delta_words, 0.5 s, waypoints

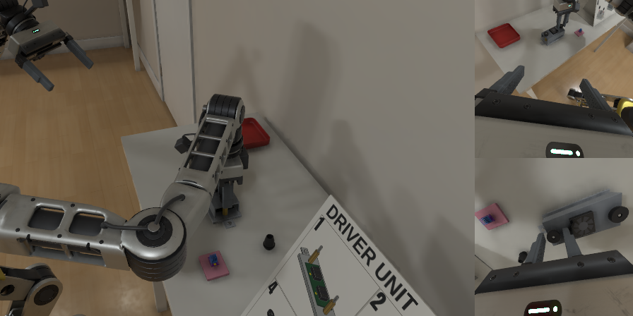R -12 588 660, 0 100 0, -23 0 97, 35. L -373 401 857, 70 63 -33, -46 5 -88, 110. Camera 1450, 1 59 81, 100 -2 0

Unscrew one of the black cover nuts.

R down 1 cw 64 L right 0
